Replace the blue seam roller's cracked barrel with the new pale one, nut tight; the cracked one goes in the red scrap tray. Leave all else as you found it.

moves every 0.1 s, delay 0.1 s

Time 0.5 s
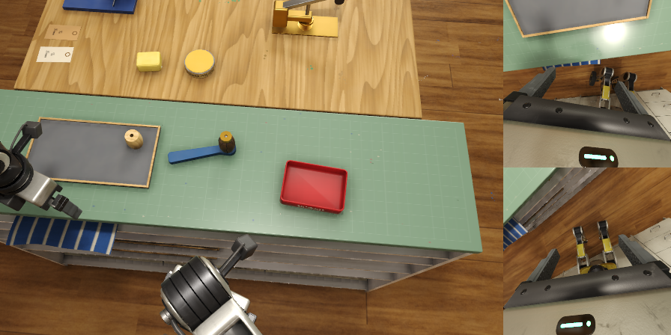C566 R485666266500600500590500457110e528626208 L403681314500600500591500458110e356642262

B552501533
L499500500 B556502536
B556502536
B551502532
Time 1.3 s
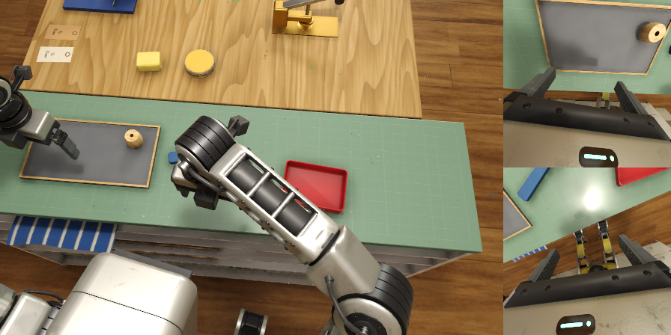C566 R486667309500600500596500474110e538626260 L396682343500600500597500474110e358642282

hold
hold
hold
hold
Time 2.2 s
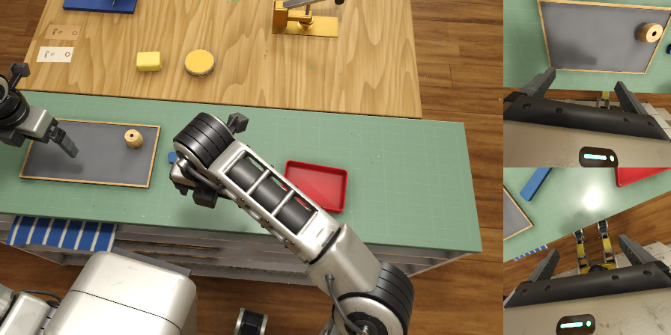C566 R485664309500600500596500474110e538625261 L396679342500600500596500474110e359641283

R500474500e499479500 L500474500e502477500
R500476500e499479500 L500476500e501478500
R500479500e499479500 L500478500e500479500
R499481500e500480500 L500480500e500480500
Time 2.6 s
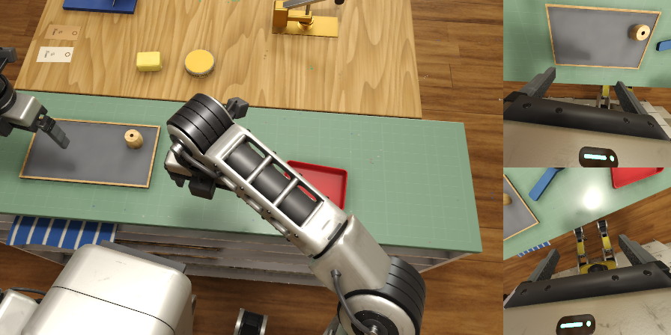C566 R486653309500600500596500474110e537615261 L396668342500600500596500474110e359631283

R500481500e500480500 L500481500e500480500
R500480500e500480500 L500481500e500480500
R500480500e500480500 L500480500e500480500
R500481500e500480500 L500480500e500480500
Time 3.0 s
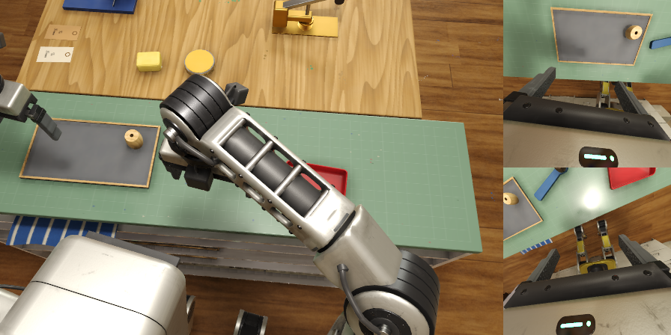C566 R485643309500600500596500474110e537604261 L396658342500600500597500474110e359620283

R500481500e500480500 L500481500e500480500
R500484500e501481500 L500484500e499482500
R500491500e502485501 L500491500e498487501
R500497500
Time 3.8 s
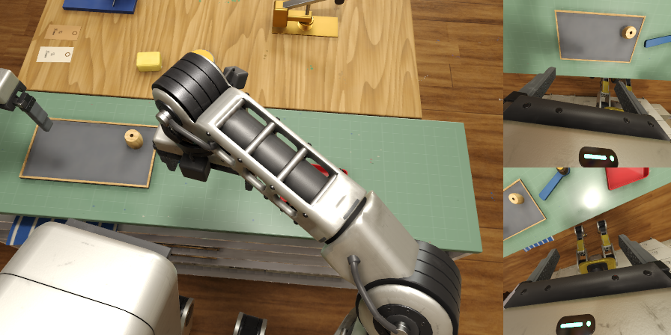C566 R485637309500600500596500474110e538596261 L396652342500600500597500474110e358612283

hold
L499500500
L498500500501499499500
L496499499501499497500
L494499499502499496500e493504493
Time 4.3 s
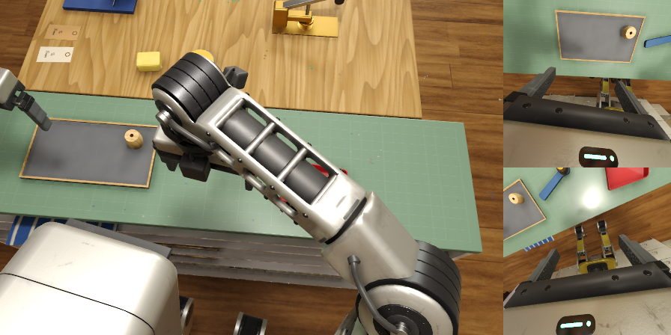C566 R485637309500600500596500474110e538596261 L396651342500600501597500474110e358613282

L493498499502498496500e492504491
L493499498503497495500e491506490
L492499498503497493500e489509489
L491499498503498492500e487512489
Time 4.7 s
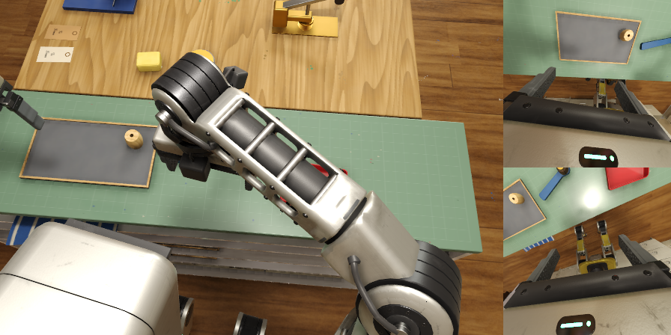C566 R485637309500600500596500474110e538596261 L393651342507600504597494477110e354615279

L491500498504498491500e486514488
L492501498504497490500e486516488
L493502499504498489500e486519489
L495503499505499488500e486521490
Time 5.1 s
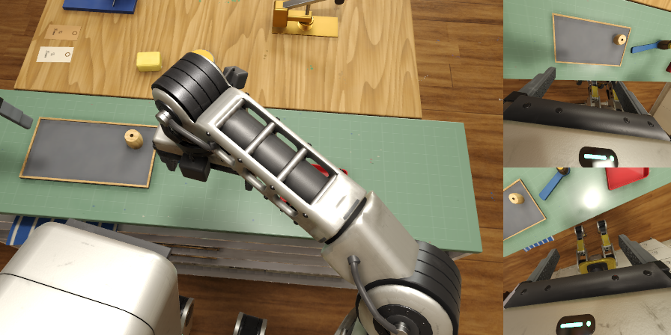C566 R485637309500600500596500474110e538596261 L389651341523597511596479480110e347623273

L498503500505499488500e486524491
L502503500505500487500e487526494
L505503502505501486500e489528497
L509502503505503485500e491529500
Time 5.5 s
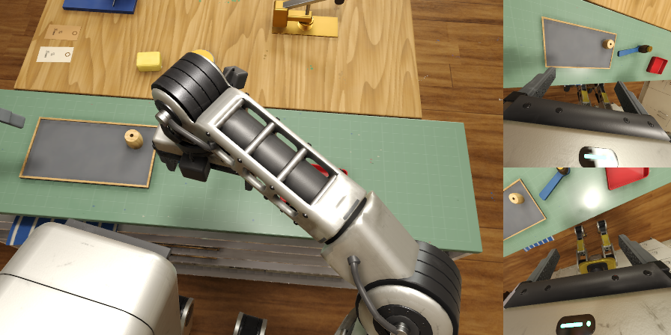C566 R485636309500600500596500474110e538596261 L388652341539590517591465479110e342632270

L514501503506504485500e493530504
L519500504506505485500e495531508
L523498505506507485500e497531511
L527497505506508486500e499528515
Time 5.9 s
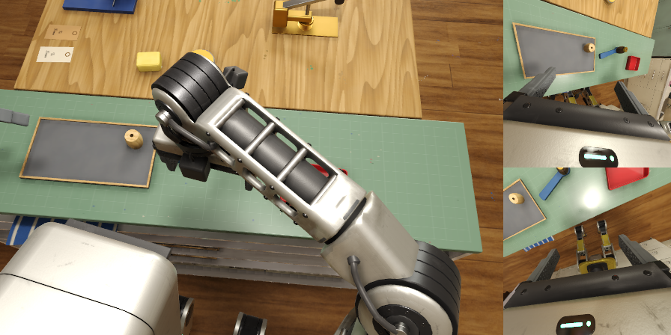C566 R485636309500600500596500474110e538596261 L394653342560577522579447471110e339645272

L530496504506509488500e503524517
L531497505507511490500e505521520
Re501499500 L531499505507512493500e507516521
L530500505508512495500e507510522
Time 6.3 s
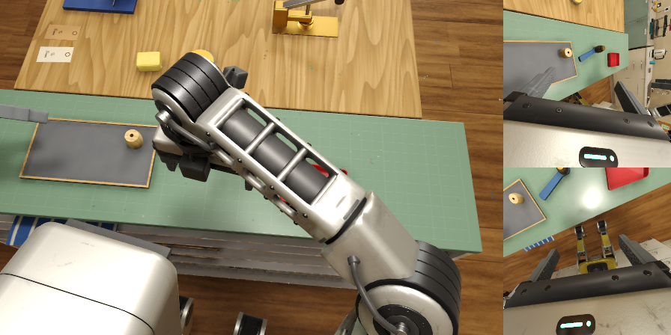C566 R485636309500600500596500474110e538596261 L407651344576562518563437455110e340657279

L531502505509512497500e509507522
Re500500500 L530506505508512500500e510503521
L528506505508513502500e509498520
Re500500500 L527506504509513503500e510495519
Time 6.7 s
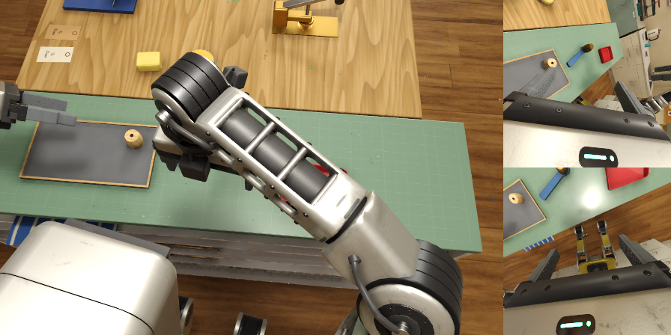C566 R485636309500600500596500474110e538596261 L420653346581557510550441437110e344660289

Re500501500 L526507503509512504500e510492517
Re500502500 L525507502510511505500e510490515
L524506502510511505500e511488514
L522506501509511506500e511487514
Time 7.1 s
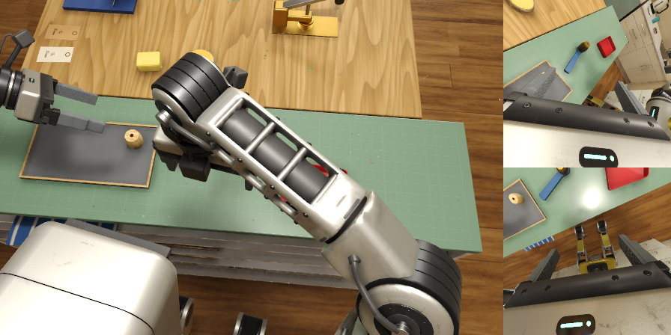C566 R485637309500600500596500474110e538596261 L432655347579561504539454420110e349657296

L519506501509510507500e510483511
L517506502510509507500e509482509
L514505502510509507500e509482508
L511505502509508508500e509482507
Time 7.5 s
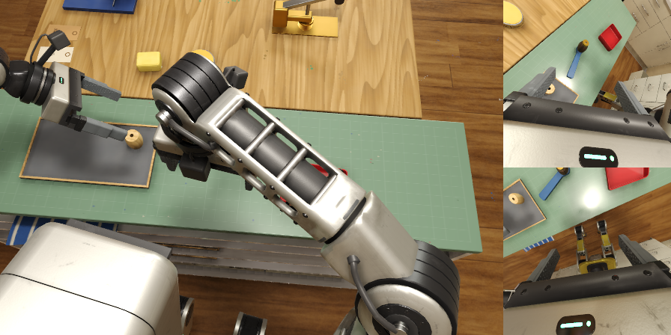C566 R485636309500600500596500474110e538596261 L441658348573568501529470409110e353650302

L508505502508507508500e508481504
L506504503508506507500e508481503
L504503503508505507500e507483502
L502503503507505507500e506485501
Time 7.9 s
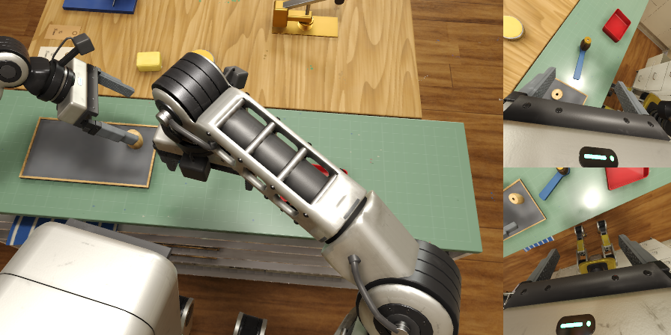C566 R485637309500600500596500474110e538596261 L445660349564577503520487403110e358640304

L501503504506504507500e506485500
L499502504506503506500e505486499
L498501503505503505500e504487498
L498501503504502505500
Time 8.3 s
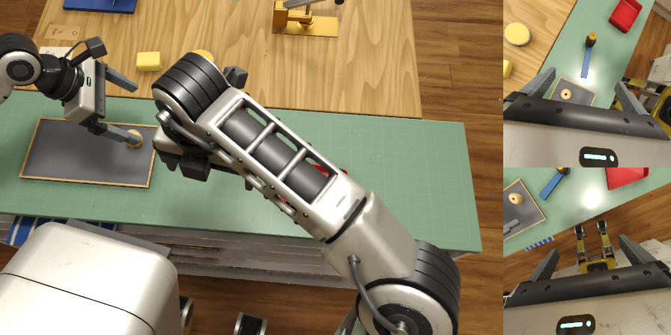C566 R485637309500600500596500474110e538596261 L445661351557582507516497401110e359635304

L498501503504502504500e503491498
L498501502503502503500
L499500501502501502500
L499500501
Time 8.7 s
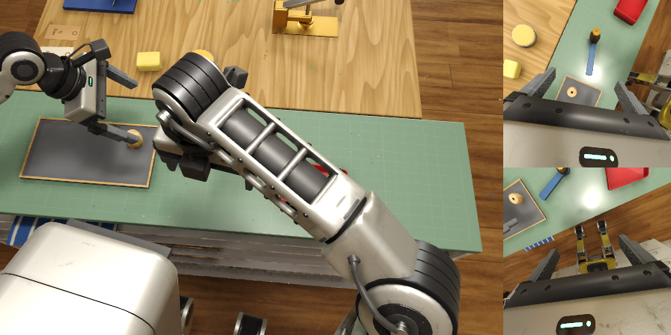C566 R485637309500600500596500474110e538596261 L444662352552585510512504401110e361631303

hold
hold
R500503503500509500460 L501502500500500500460
R500507507500521500460 L501504500500500501460
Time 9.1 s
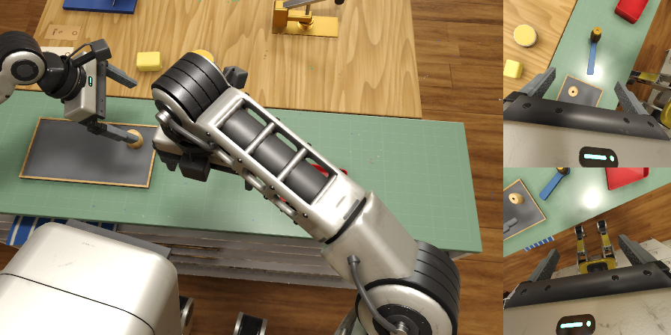C566 R485637309500600500596500472107e538596261 L444662352552585510512505401109e361631303

R500512512500534500460e491495498 L502506500500500501460e500497499
R500516515500545500474e487494498 L502507499500500500484
R500517517500550500500e485496499 L503509499
R500517518500551500500e486498502 L504512499500499500500
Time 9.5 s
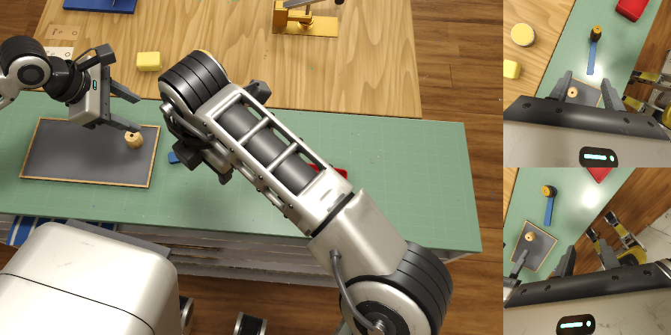C566 R486642314500600500566500425044e534595261 L445664352551585510512505401054e361631303

R501517518500551500500e491502508 L505515499499499500500
R501517517501552500500e496507512 L505516499
R500518518501552500500e493506511 L505517499499499500500
R500517517500552500500e493506511 L505517498
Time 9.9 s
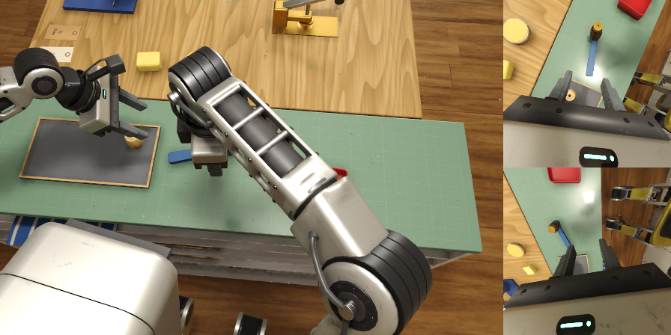C566 R486651323500600500483500401044e529596265 L448672351551585510513504401054e361632304

R500517517500551500500e495508514 L505517498
R501518518500551500500e494509513 L506517499500499500500
R500518517500552500500e494509513 L506517499
R500518517500552500500e496511514 L505518498499499499500
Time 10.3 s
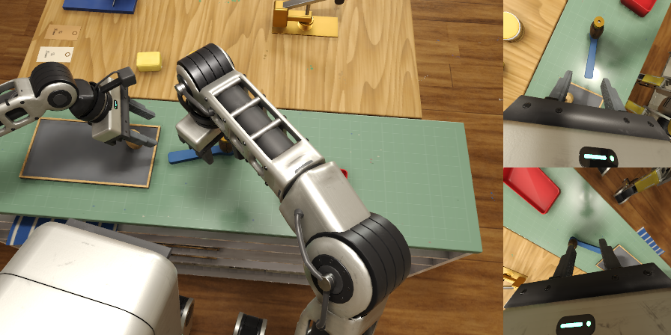C566 R486659331500600499418499442044e526600271 L450680350551586510515503401054e362634306

R500519517501552499500e496512514 L505518498
R500520518501552499500e497514515 L506517499499499500500
R500519517500551500500e498515516 L506517499
R501520517500551500500e498515515 L505517498500499500500
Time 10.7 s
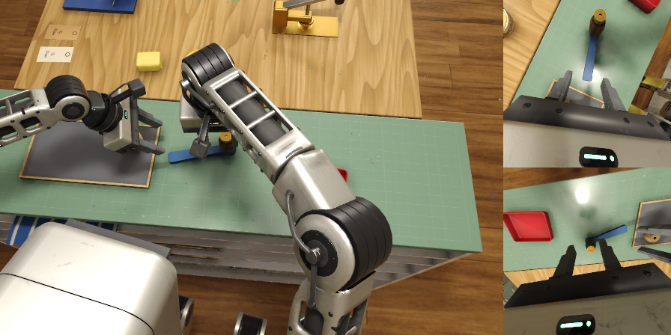C566 R486666338500600500400500508044e525605276 L452686350551585510516502401054e363635307

R500520517500552500500e497516515 L505517498499499500500
R500520518501552500500e498518515 L505516499
R500520518501552500500e497519515 L505515499500499500500
R500520517500552500500e496519514 L504513499500499500500
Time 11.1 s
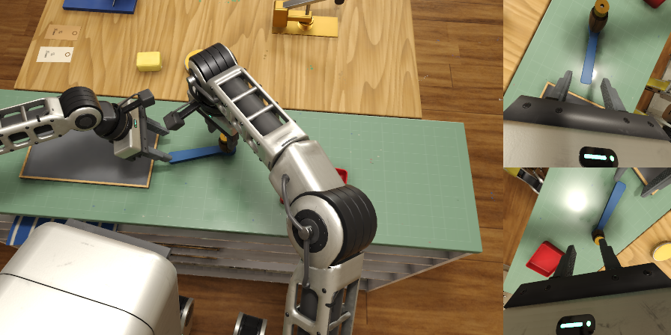C566 R486675345500600500435500576044e524612283 L455694349551586510517501401054e364637309

R500520517500551500500e496520514 L503510499
R500519516500549500500e496521513 L502508499
R500515513500538500500e496517509 L502506499
R500510509500526500500e496511505 L502504500
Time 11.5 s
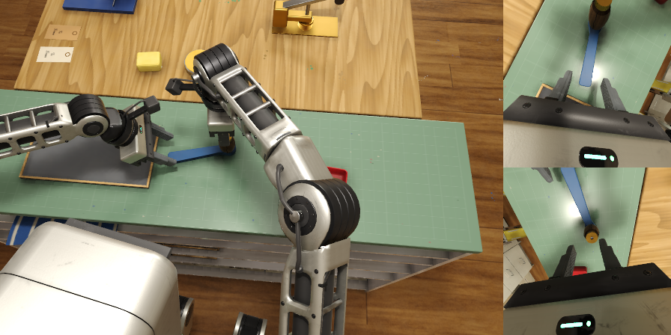C566 R487684353500600500509500600044e522623290 L456699349551586510517501402054e365638310

R500505504501514500500 L501502500
R500501501
hold
hold
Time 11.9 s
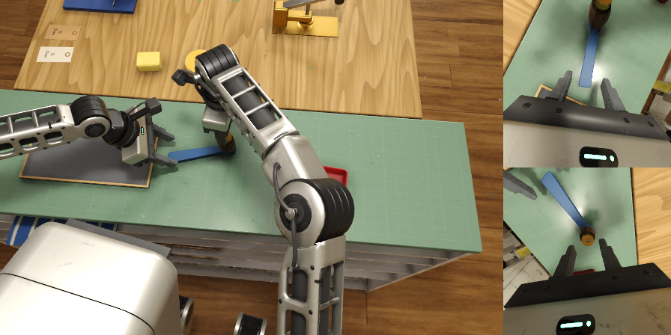C566 R487685354500600500522500598044e521624291 L456699349551586510517501402054e366638310

R500506501500499500500 L499505500499499499500
R499512501499498500500 L499511500499498499500
R499517500e502510505 L499515500
R500518500e506511505 L500516500
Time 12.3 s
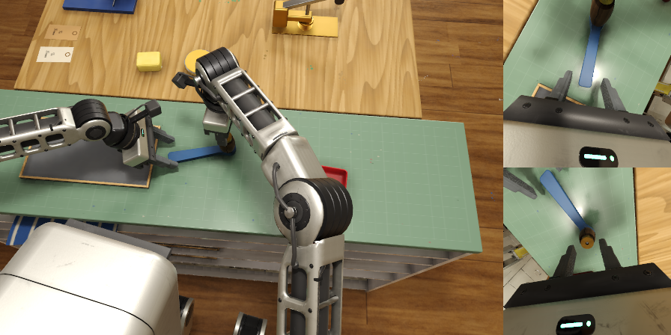C566 R486690354500600499520501598044e521626292 L456703349551585510519500402054e365640311

R500513500e505508503 L500513500
R500508500e502505502 L500508500
R500504500 L500504500
R500503500 L500502500
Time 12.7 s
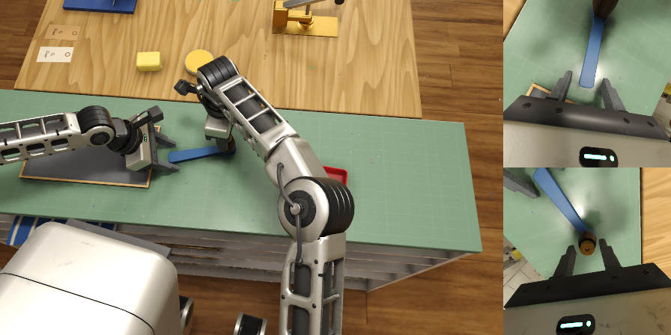C566 R486694354500600500520501598044e523629293 L456707349551585510519500402054e366641311

L500501500
hold
R500500500500500500460 L500500500500500500460
R500500500500500500460 L500500500500500500460
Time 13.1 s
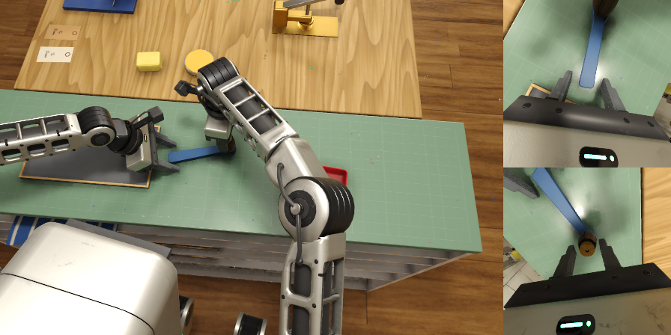C566 R486695354500600500520500598044e523629293 L456708349551585510519500402053e366641312

R500500500500500500462 L500500500500500500461
hold
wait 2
R500500500500477500500
R500500500500454500500
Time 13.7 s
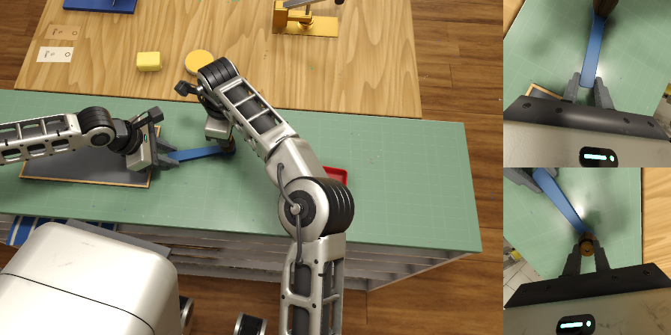C566 R486695354500600500520500598023e523629293 L456708349551585510519500402027e366641312

R500500500500445500500
R500500500501444500500
R500500500501445500500
R500500501500445500500
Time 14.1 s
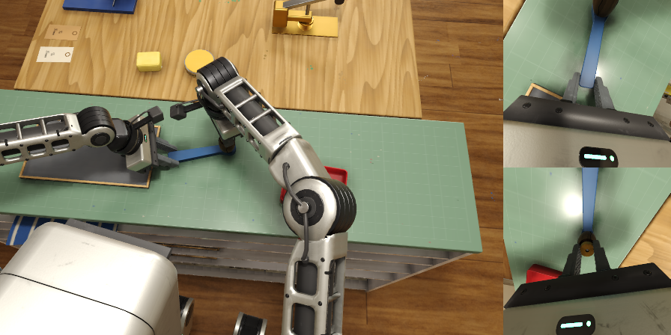C566 R486695354500600500438500579023e525632294 L456708349551585510519500402027e366641312

R500500501500445500500
R500500500500445500500
R500500500500445500500
R500500500500445500500
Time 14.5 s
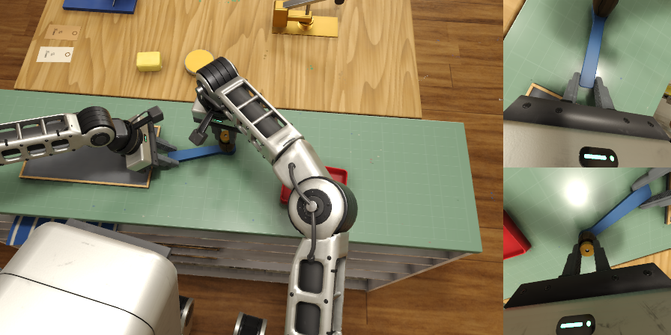C566 R486695354500600500402500517023e526635295 L456708349551585510520500402027e366641312

R499500500500445500500
R499500500500445501500e501502501
R499500500500445501500
R499500500500445500500
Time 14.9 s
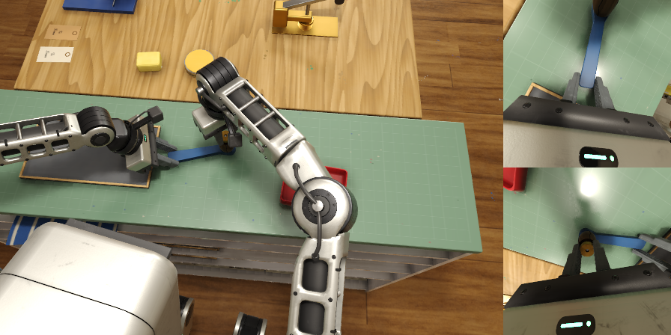C566 R487695354500600500428500431023e528637295 L456708349551585510520500402027e366641312

R499500500500445500500
R499500500500445500500
R499500500500445500500
R499500500500445500500
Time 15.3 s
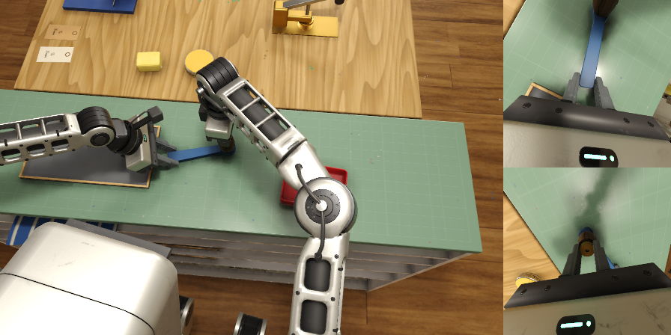C566 R487694355500600500493500400023e528639296 L456708349551585510520500402027e366641311

R499500500500445500500
R499500500500445500500
R499500499499445500500
R499500499500445500500
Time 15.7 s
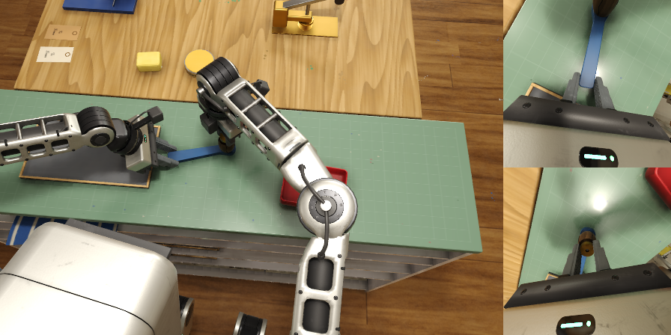C566 R487694355500600500576500435023e529641296 L456708349551585510519500402027e366641312

R499500500500445500500
R499500500500449500500
R499500500500468500500
hold
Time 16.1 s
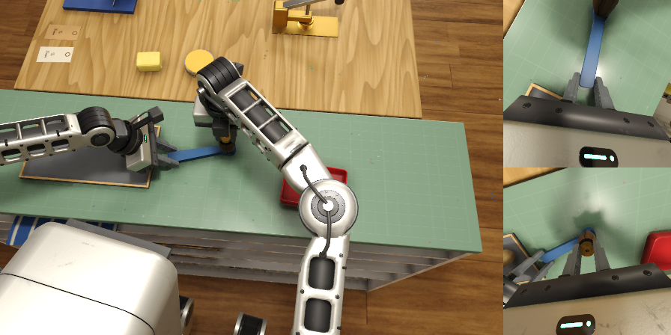C566 R486694355500600500600500506023e530643297 L456708349551585510519500402027e366641312

R500500500500498500500
hold
hold
R500500500500507500510
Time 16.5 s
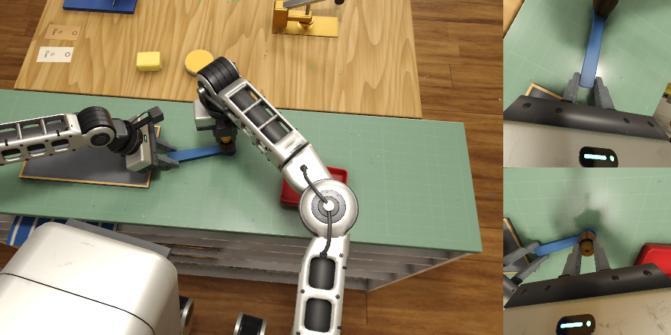C566 R486694355500600500599500511023e530643297 L456708349551585510519500402027e366641312

R500500500500516500500e499495499
R500500500500532500500
R500499500500547500500
R500500500500553500500
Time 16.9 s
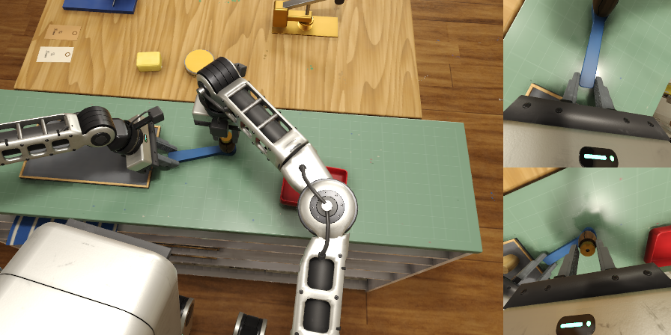C566 R486694355500600500594500465033e529641296 L456708349551585510519500402027e366641312

R500500500500554500500
R500500500500555500500
R500500500500555500500
R500500500500555500500
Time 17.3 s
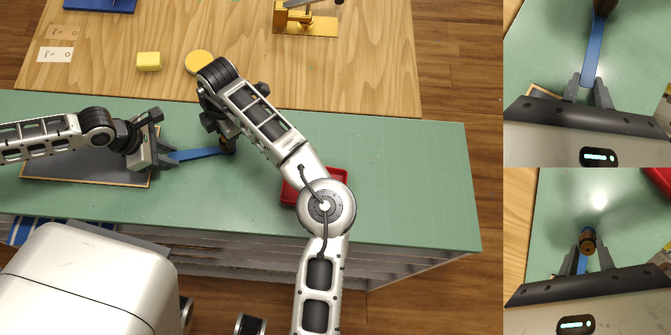C566 R486694355500600500537500407033e529640296 L456708349551585510519500402027e366641312

R500500500500555500500
R500500500500555500500e498493498
R500500500500555500500
R500499500500555500500
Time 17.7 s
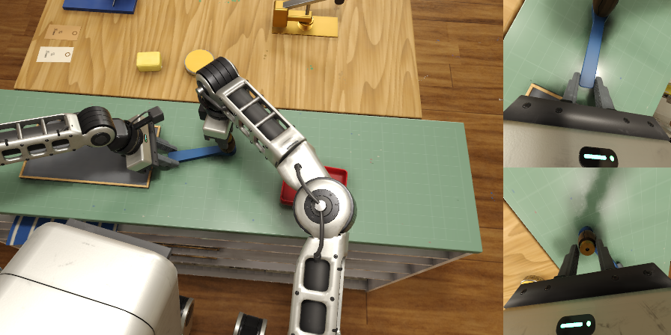C566 R486694355500600500466500406033e528638296 L456708349551585510519500402027e366641312

R500500500500555500500
R500500500500555500500
R500500500500555500500
R500500500500555500500
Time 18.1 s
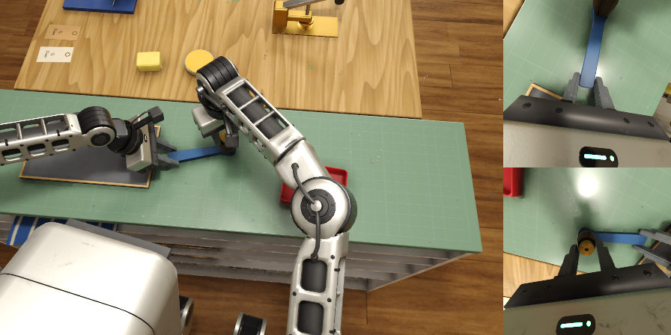C566 R486694355500600500404500473033e527636295 L456708349551585510519500402027e366641312

R500500500500555500500
R500500500500554500500
R500500500500554500500e496491497
R500500499500555499500
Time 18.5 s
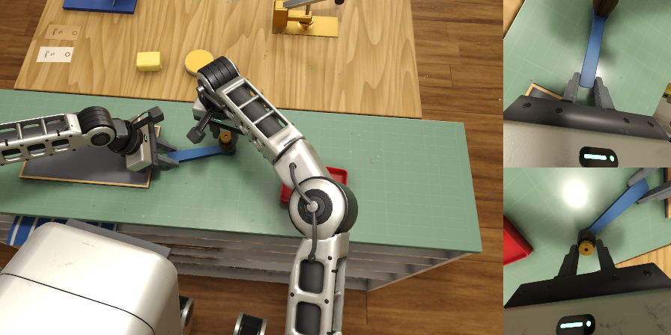C566 R486694355500600500410500543033e527635295 L456708349551585510519500402027e366641312

R499499500500555500500
R500500500500555500500
R501500500500551500500
R500500500500532500500
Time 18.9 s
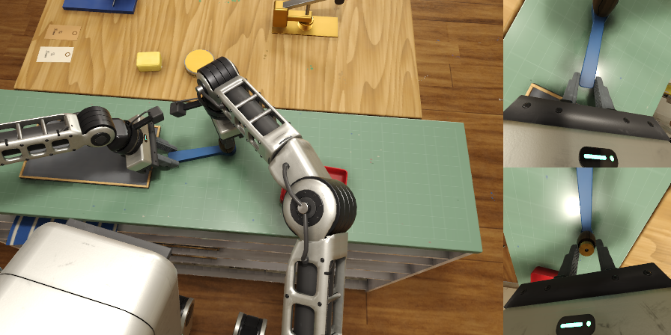C566 R486694355500600500472500596033e524631294 L456708349551585510519500402027e366641312

hold
hold
R500500500500500500467
hold
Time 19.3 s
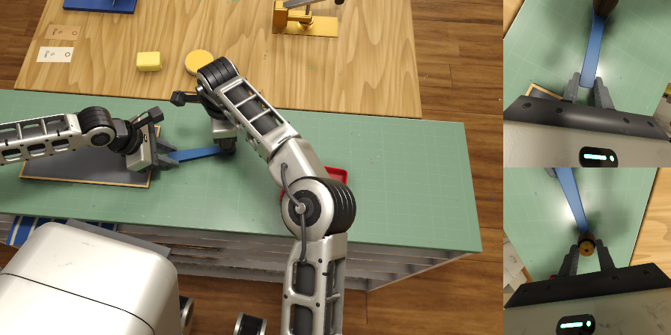C566 R486694355500600500490500599032e524630294 L456708349551585510519500402027e366641312

hold
hold
R500500500500496500500
R500500500500476500500
R500500500500456500500
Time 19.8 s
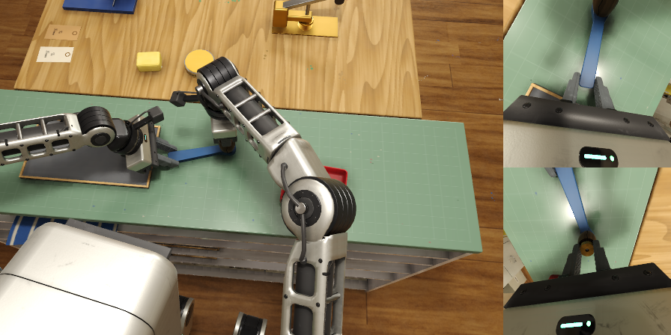C566 R486694354500600500483500599023e524631294 L456708349551585510519500402027e366641312

R500500500500447500500
R500500500500445500500
R500500500500445500500
R500500500500446500500
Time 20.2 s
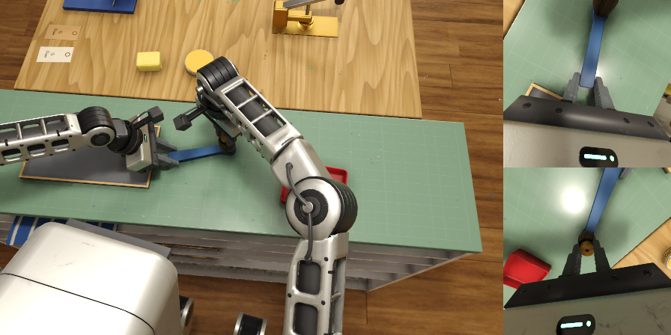C566 R486694354500600500417500556023e526634295 L456708349551585510520500402027e366641312

R500500500500445500500
R500500500500445500500
R500500500500445500500e501502501
R499500500500445500500
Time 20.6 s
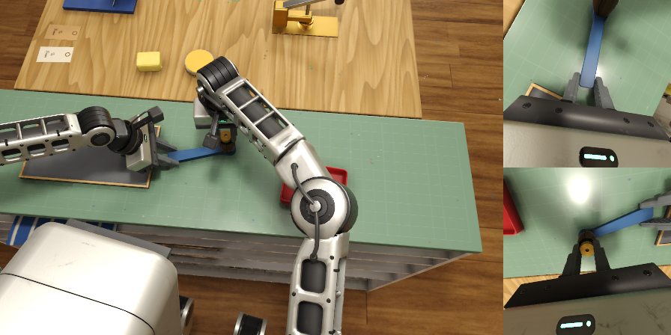C566 R487694354500600500403500477023e527636295 L456708349551585510520500402027e366641312

R499500500500445500500
R499500500500445500500
R499500500500445500500
R499500500500445500500
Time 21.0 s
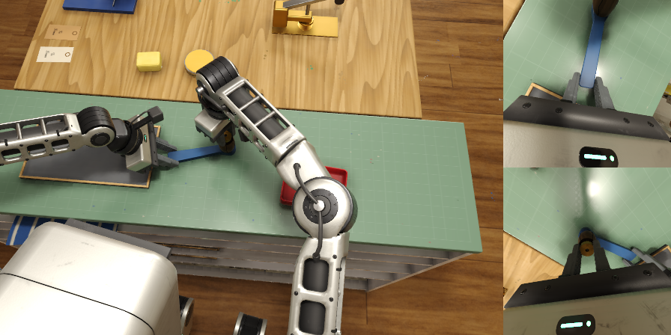C566 R487694354500600500443500418023e528637296 L456708349551585510520500402027e366641312

R499500500500445501500
R499500500500445501500
R499500500500445500500
R499500500500445500500
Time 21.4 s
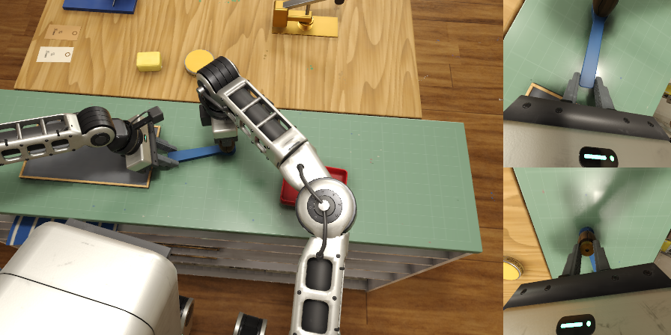C566 R487694355500600500533500405023e529640296 L456708349551585510519500402027e366641312

R499500500500445500500
R499500500500445500500
R499500499500445500500
R499500499500445500500e500500500
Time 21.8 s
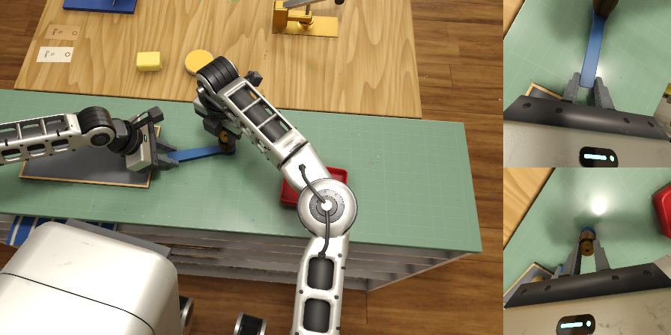C566 R486694355500600500592500461023e529642297 L456708349551585510519500402027e366641312

R499500500500445500500
R499500500500448500500
R500500500500468500500
R500500500500489500500
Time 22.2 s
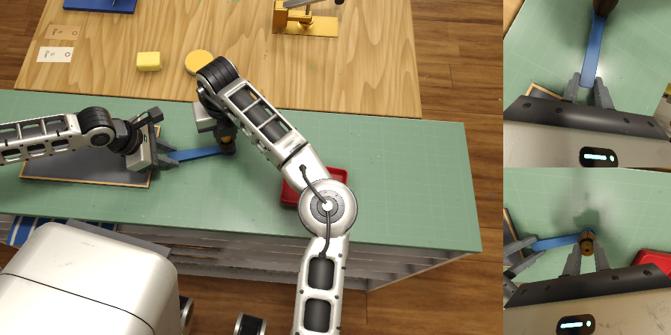C566 R486694355500600500595500530023e529642297 L456708349551585510519500402027e366641312

hold
hold
R500500500500504500510
R500500500500510500500
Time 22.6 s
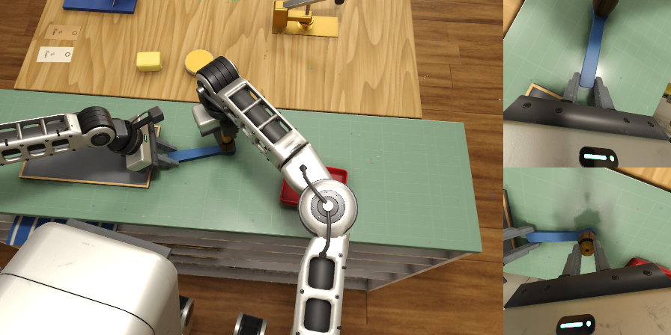C566 R486694355500600500592500539023e529643297 L456708349551585510519500402027e366641312

R500500500500528500500
R500500500500546500500
R500500500500553500500
R500500500500555500500
